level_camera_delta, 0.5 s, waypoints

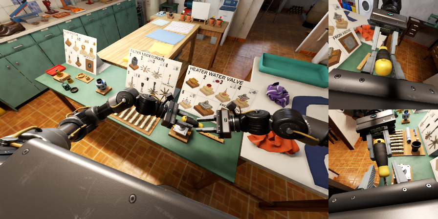R 155 473 284, -87 44 21, 23 0 97, 42. L 114 466 293, 92 32 -22, -24 0 -97, 33. Base. Camera 706, 0 79 62, 100 0 0

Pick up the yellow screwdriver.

R513483497499510500504 L498500502497498506467 B500500500
